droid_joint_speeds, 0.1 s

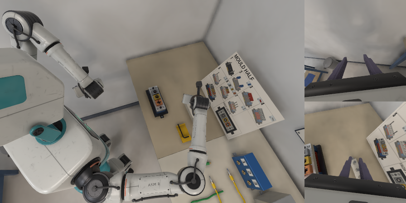R joints 92 48 -92 79 -89 57 1, 660 -254 983, 47 27 -84, 50 -87 0, 28. L joints 142 9 -123 128 -53 95 162, 274 227 1066, 1 73 -69, 96 -21 -20, 67. Torso joints 372. Base. Camera 205 -334 1780, 32 27 -91, 67 -75 1

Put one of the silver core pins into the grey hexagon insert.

[-0.10, -0.01, -0.05, 0.01, -0.11, -0.12, 0.04, 0.78, 0.00, 0.00, 0.00, 0.00, 0.00, 0.00, 0.00, 0.48, 0.000, 0.000, 0.000, 0.00]
